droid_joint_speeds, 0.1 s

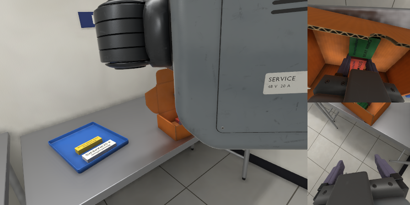R joints 83 59 -94 104 -59 14 49, 477 -214 162, 3 49 -87, 100 -5 0, 94. L joints 84 10 -120 67 -61 -9 6, 589 134 22, 22 17 -96, -59 81 0, 45. Torso joints 447. Base. Camera -291 156 490, 92 15 -36, 12 -99 -9

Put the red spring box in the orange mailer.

[0.00, 0.00, 0.00, 0.00, 0.00, 0.00, 0.00, 0.00, 0.00, 0.01, 0.00, 0.01, 0.00, 0.00, 0.00, 0.40, 0.000, 0.000, 0.000, 0.00]
